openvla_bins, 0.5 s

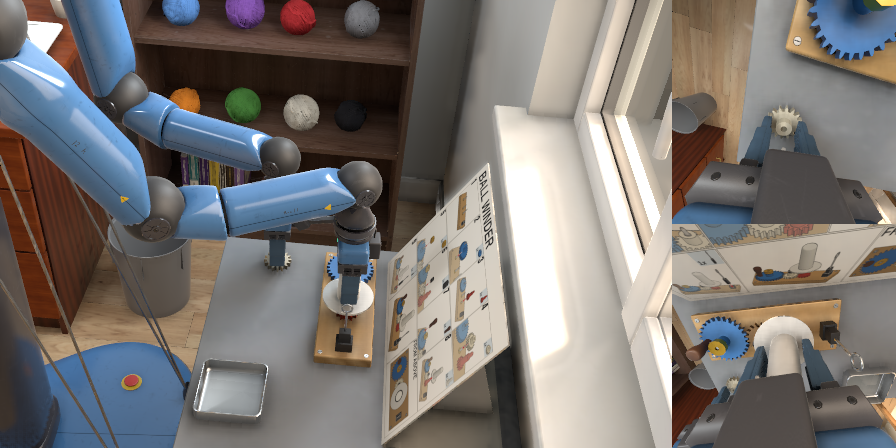R 22 107 1459, -6 75 65, 1 65 -76, 50. L -112 54 1608, -6 76 65, 1 65 -76, 34. Base. Camera 1124, 6 -76 -65

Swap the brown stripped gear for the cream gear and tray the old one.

128 130 130 128 128 128 27 128 130 130 128 128 128 1 128 128 128
